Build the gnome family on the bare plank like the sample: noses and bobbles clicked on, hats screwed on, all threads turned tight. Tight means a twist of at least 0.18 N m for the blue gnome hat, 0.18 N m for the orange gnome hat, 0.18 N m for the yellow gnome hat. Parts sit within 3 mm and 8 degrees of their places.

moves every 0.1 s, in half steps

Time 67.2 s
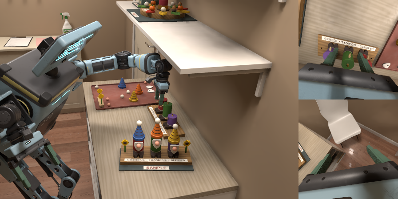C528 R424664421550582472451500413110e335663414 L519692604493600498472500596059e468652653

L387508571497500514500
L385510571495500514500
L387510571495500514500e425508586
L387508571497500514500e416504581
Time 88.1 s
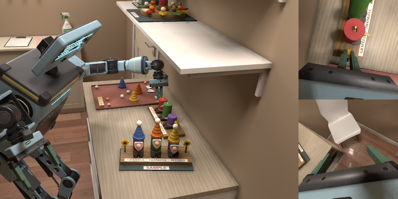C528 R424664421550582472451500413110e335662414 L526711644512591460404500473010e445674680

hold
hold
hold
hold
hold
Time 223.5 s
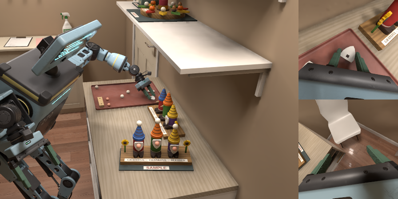C528 R424664421550582472451500413110e334661415 L515723674560571464446502416043e411656697

L486458453531526481500
L481458433542536477500e480472502
L480464421550544474500e490462499
L479472419552546476500e502460496
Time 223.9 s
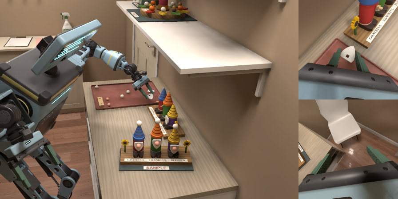C528 R424664421550582472451500413110e334661415 L511714661564571470431536438043e407649697

L478480422552544478500
L480482423552542478500
L479482417556546477500
L478484405566552475500
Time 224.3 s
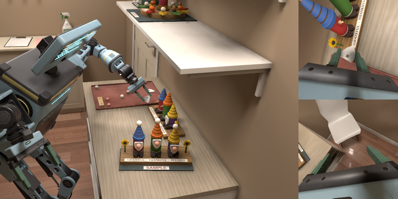C528 R424664421550582472451500413110e334661415 L506710643567571477426565484043e409648697

L492486402570554476500
L510486403570554478500
L532486405573552482500
L551484408573552484500
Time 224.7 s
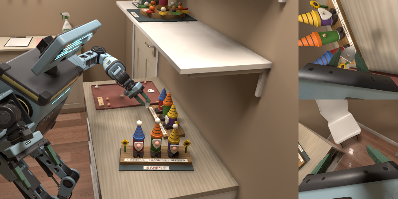C528 R424664421550582472451500413110e334661415 L508706622572569487445567550043e426664692

L557486413567548487500e612584427
L554488423559542489500e598548426
L540492447544528492500e570524442
L524496468526518496500e539510465
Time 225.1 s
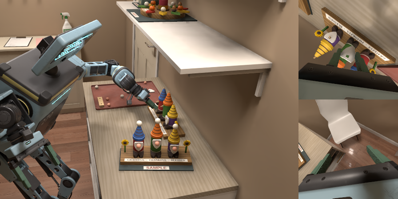C528 R424664421550582472451500413110e334661415 L519704605574567495470540587043e447677677

L511498485512510499500
hold
hold
hold
hold
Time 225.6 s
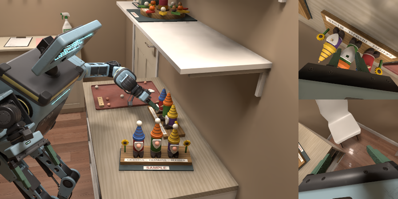C528 R424664421550582472451500413110e334661415 L520704603574567496474535590043e449677675

L502500502502498498500
L504500506502498496500
L504502506
L506500504502500498500
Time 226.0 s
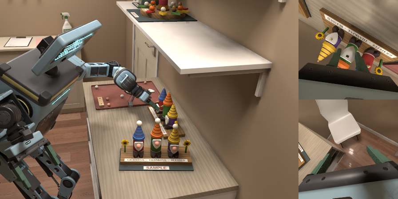C528 R424664421550582472451500413110e334662415 L521704604576565497474535590043e448677676

L508500503
L510500503
L508500503
L506498502
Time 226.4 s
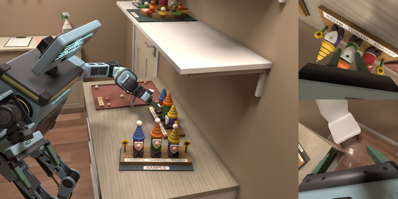C528 R424664421550582472451500413110e334662415 L523704605576565497474534590043e449677675

hold
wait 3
L500502502
L504502504498500502500
L508500503
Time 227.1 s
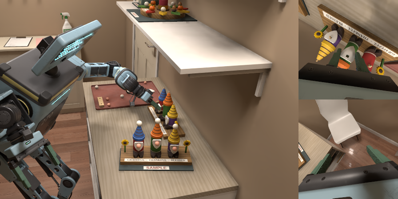C528 R424664421550582472451500413110e334662415 L524704605576565497473535590043e449677675

L512498503500500500500
L514500503
L516500505
L514500505
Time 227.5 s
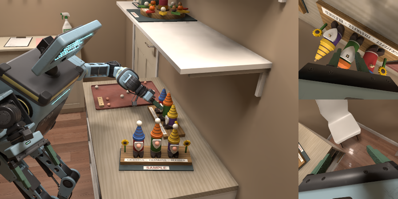C528 R424664421550582472451500413110e334662415 L527704606576565497473535590043e449677675

L510500503
L506500502
hold
hold
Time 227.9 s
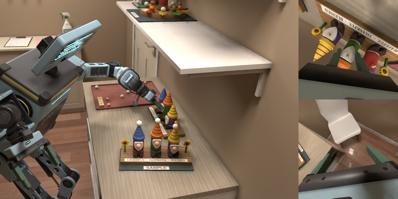C528 R424664421550582472451500413110e334662415 L528704607576565497474535590043e449677675

L502498500500500500510
hold
hold
hold
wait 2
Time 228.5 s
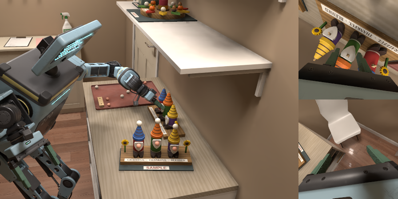C528 R424664421550582472451500413110e334662415 L528703607576565497474535590053e449677675

L494502498
L488500497
L478498500498498500500
L470494504494494500500
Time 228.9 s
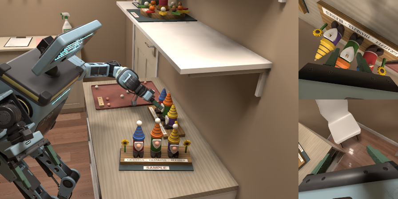C528 R424664421550582472451500413110e334662415 L525703606576565497473536589053e449677675

L470480525480484502500
L474464550466474503500
L480452580454464506500
L486448599444456507506
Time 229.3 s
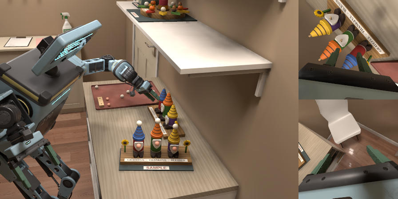C528 R424664421550582472451500413110e334662415 L520695620575566495453557567053e439671684

L489462609438452507500
L489482615435448509500
L488506619433446511500
L488528621433446511500e410434523
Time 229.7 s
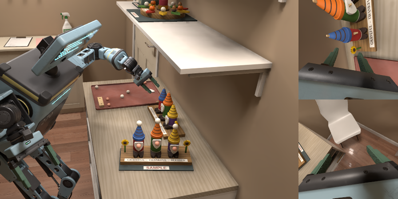C528 R424664421550582472451500413110e334662415 L517693645573568490433573510059e418655695

L486540624433444511500e425448512
L486542622433444513500e438462507
L486546620435444515500
L488544619437444515500
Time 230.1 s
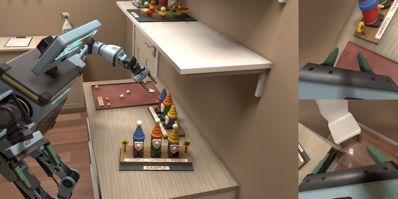C528 R424664421550582472451500413110e334661415 L514702672570570485435554447059e404646697

L488544621437444515500
L487542615439446517500
L489540607443450517500
L491534591451456514500
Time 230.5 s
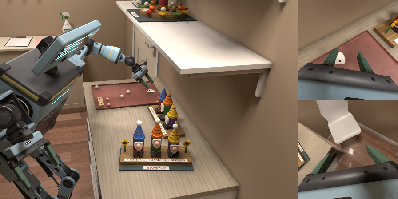C528 R424664421550582472451500413110e334661415 L512711697569570481460514409059e402648698

L495522561467470511500
L495512535481482508500
L497506514490492503500
hold
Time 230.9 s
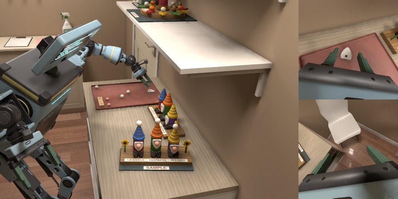C528 R424664421550582472451500413110e334661415 L511714704568570479471500404059e403650698

hold
L502500498502500500500
hold
hold
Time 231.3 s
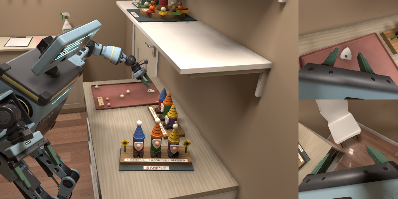C528 R424664421550582472451500413110e334661415 L511714704568571480471500404059e403650698

hold
L502502500
L504506500500502500500
L504518500
L502530500
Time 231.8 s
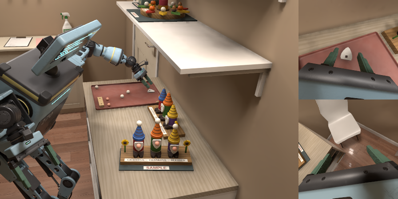C528 R424664421550582472451500413110e334661415 L512717704568571479470500405059e404651698

L500538500
L500540502
L500532500
L500520500
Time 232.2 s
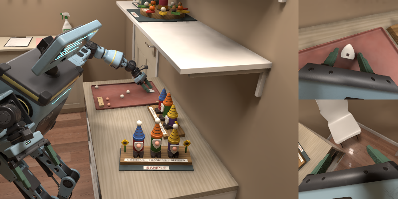C528 R424664421550582472451500413110e334661415 L512724704568571479470500405059e407653698

L500508500
hold
hold
L500500500500500500475
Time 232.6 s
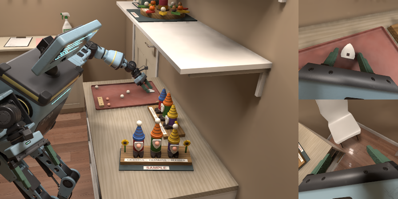C528 R424664421550582472451500413110e334661415 L512725704568571479470500405058e407654698

hold
hold
hold
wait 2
L500490496502502500500
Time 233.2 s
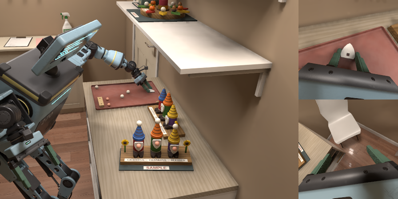C528 R424664421550582472451500413110e334661415 L512725704568571479470500405043e407654698

L501478488510506497500
L501464468526520494500e480486502
L502456446541534491500
L503456432551542490500
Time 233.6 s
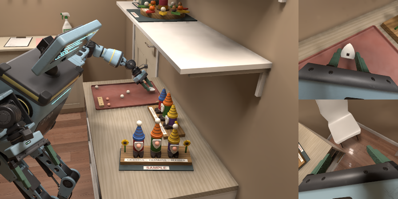C528 R424664421550582472451500413110e334661415 L512718697568571483457520412043e404650698

L502464426557546489500
L504468419561550491500
L503466417564552493500e506490498
L503466417566552493500
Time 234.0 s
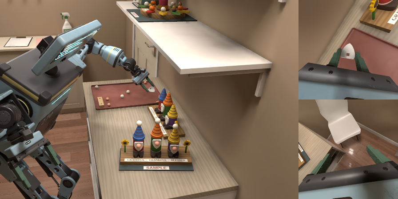C528 R424664421550582472451500413110e334661415 L512710679568573491434556451043e404645697

L505462411572556494500
L506460403576560498500
L506460401578562500500
L506460403576562502500
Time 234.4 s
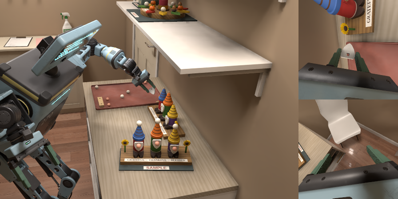C528 R424664421550582472451500413110e334662415 L513701659569572502429567520043e411649697

L506460401579564506500
L504464403579562510500
L504466405577560510500e603580456
L503474411571556512500e602562444
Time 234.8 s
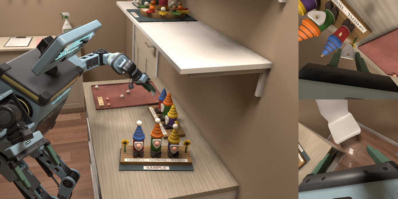C528 R424664421550582472451500413110e334661415 L514693637569572513451532581043e430665690

L502498430557544511500
L502528450539530509500
L500554476520516504500
L498568494
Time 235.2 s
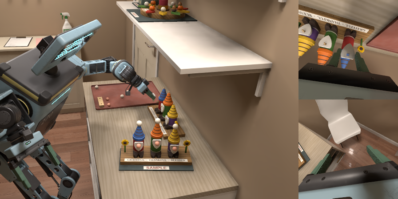C528 R424664421550582472451500413110e334661415 L515698625568571520471501596043e442673682

L498556500502500500500
L500534500
L500514500
L498504500
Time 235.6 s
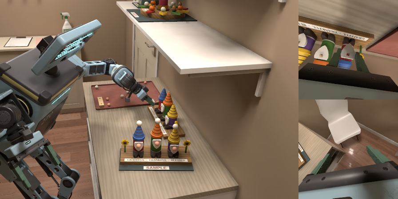C528 R424664421550582472451500413110e334661415 L515706625568570520472500596043e441676682

hold
L500500500
hold
L504500500
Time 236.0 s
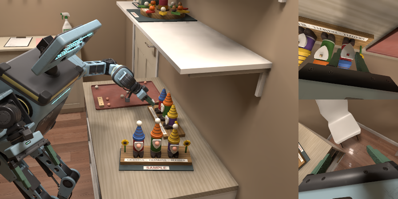C528 R424664421550582472451500413110e334661415 L514706625568571520472500596043e441676682

L506500502500500498500
L506500502
L506500504500500498500
L508500503
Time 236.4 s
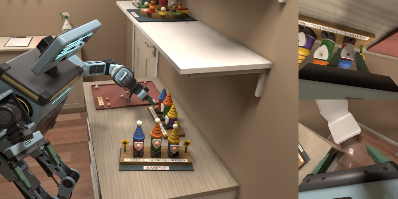C528 R424664421550582472451500413110e334661415 L516706626569570520472500596043e441676682

L508500503
L508500501
hold
L502500500
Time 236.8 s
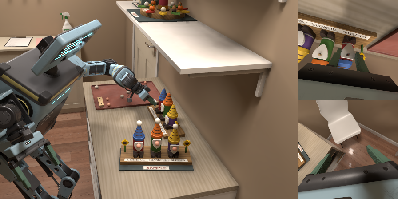C528 R424664421550582472451500413110e334661415 L517706626569570520472500596043e441676681

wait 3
L502502500
L504502502
L506502504
L510500503
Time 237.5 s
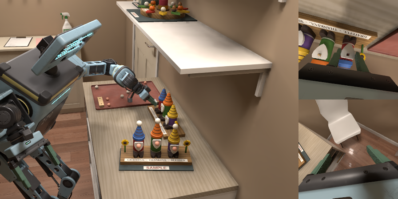C528 R424664421550582472451500413110e334661415 L518706626569570520472500596043e442676681

L514500503
L514500503
L512500505
L510500503
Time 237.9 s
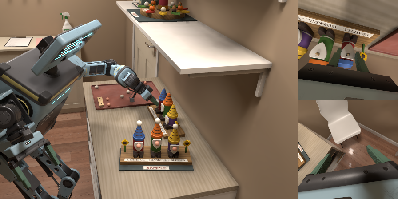C528 R424664421550582472451500413110e334661415 L521706627569570520471500596043e442676681

L506500502
hold
hold
L500500500500500500510
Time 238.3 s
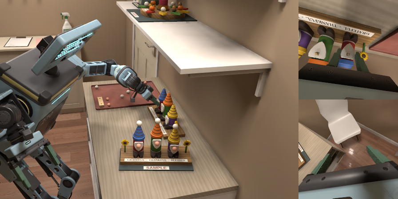C528 R424664421550582472451500413110e334661415 L522706628569570520472500596043e442676681

hold
hold
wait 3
L496500498
L488498497
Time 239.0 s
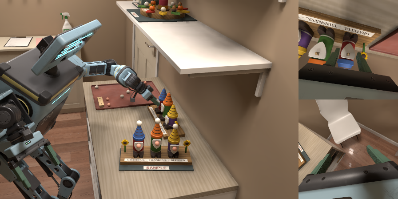C528 R424664421550582472451500413110e334661415 L522706627569570520472500596053e442676681

L478496498498496500500
L470490500494490498500
L472476520486476497500
L477462542476458496500
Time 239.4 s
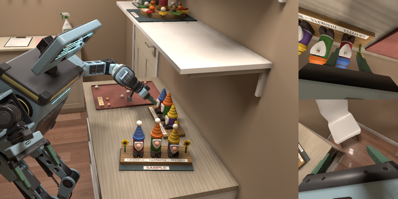C528 R424664421550582472451500413110e334661415 L516704629568570522463506593053e440675682

L483462564465438491500
L488474577459426487500
L491492585459418483500
L491506587460416479484
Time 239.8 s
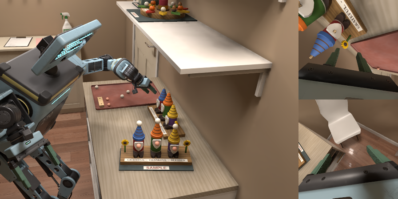C528 R424664421550582472451500413110e334661415 L513698645559573535424535555053e436671686

L491514587462418475500
L491516587466416473500
L491516585468416471500
L491516585471416466500
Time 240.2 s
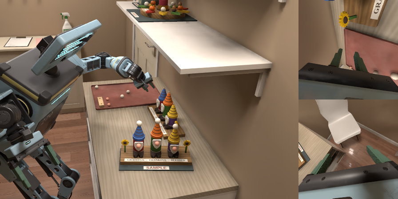C528 R424664421550582472451500413110e334661415 L511701664547574549419558490037e430668690

L489516585475418464500
L489514585477418460500
L489514585481418457500
L489516585482418455500
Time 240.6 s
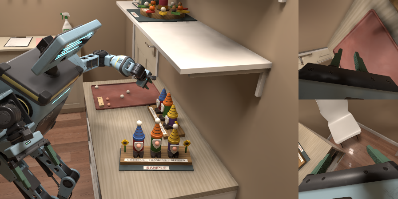C528 R424664421550582472451500413110e334661415 L509704683534572561462570439037e426665692

L491514585486418453500
L491512583490420451500
L489514583494422448500
L489514583496424448500
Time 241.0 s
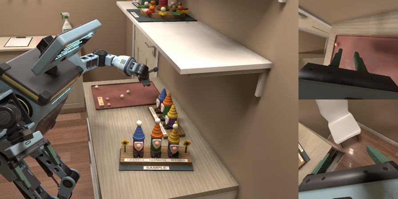C528 R424664421550582472451500413110e334661415 L507708702520568571531565430037e425665692

L491514583499424444500e506506498
L491514583503424442500
L491510583507426441500
L488512581511430441500
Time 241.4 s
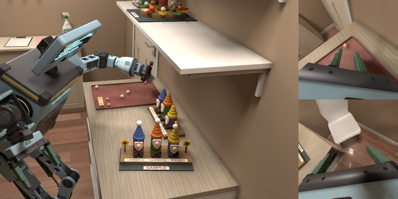C528 R424664421550582472451500413110e334661415 L505711720504562579586538466037e427668691

L490512573514438445500
L491510565512446451500
L496506545509462465500
L498504524508478477500
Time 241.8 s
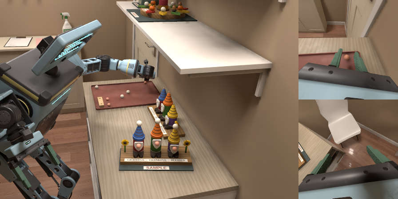C528 R424664421550582472451500413110e334661415 L503713734492556583600505506037e431673689

L499502510
L500500502502498498500
hold
hold
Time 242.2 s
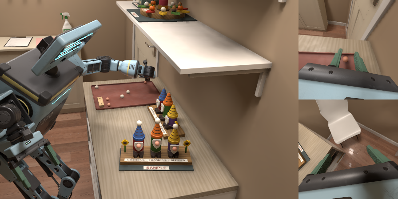C528 R424664421550582472451500413110e334661415 L503713736491554583599500511037e431674688

hold
L498502502
L498508502
L498520500
L498532500
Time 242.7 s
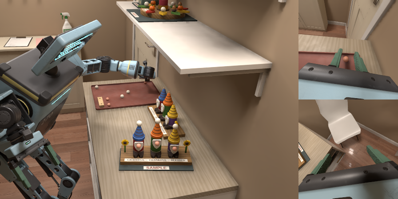C528 R424664421550582472451500413110e334661415 L502715736491554583599500511037e431675688

L500538500
L500538500
L500530500
L500518500
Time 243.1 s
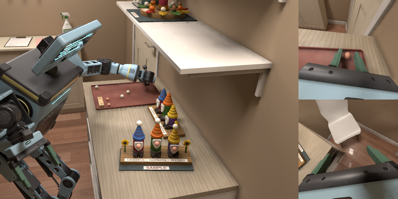C528 R424664421550582472451500413110e334661415 L502723736491554584599500511037e432678687

hold
hold
L500500500498500500475
hold
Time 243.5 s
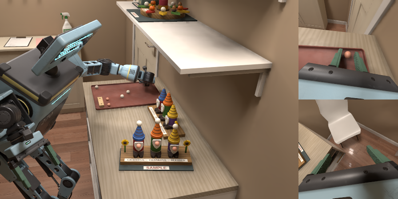C528 R424664421550582472451500413110e334661415 L502724736491555583599500511036e432678687

hold
hold
hold
hold
L500490496500502502500
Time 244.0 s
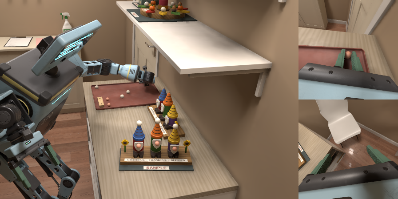C528 R424664421550582472451500413110e334661415 L502724736491555583599500511021e432678687

L497480486499508508500
L491472465494520521500
L487470439489532533500
L483474413484548547500
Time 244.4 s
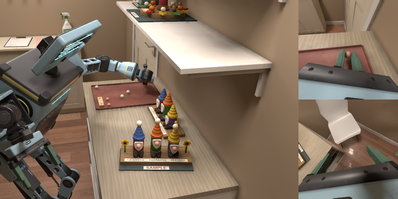C528 R424664421550582472451500413110e334661415 L501718728495557582599515496021e428673690

L477482393483560560500
L474490382483566564500
L476494382485570561500
L478496381487572559500
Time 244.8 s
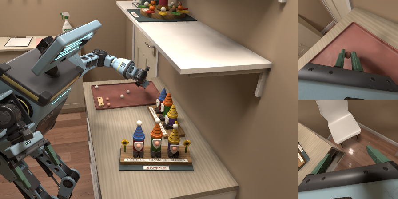C528 R424664421550582472451500413110e334661415 L496715703506566575569552449021e424664693

L480496381491574559500
L492496380492576555500
L504496381494578553500
L519496382498580550500e542542477
